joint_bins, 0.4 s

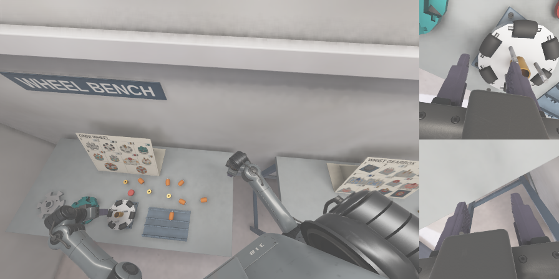R joints -21 -1 2 110 -12 -89 -25, 305 -238 969, 0 0 -100, 58 -82 0, 56. L joints 15 10 32 70 -22 -88 -25, 459 497 975, 0 0 -100, -22 -98 0, 51. Torso joints 698. Base. Camera 212 -30 1809, 36 -21 -91, -50 -87 0

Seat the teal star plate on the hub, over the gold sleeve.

134 141 100 121 112 130 117 152 153 151 121 81 123 144 110 138 128 128 128 128
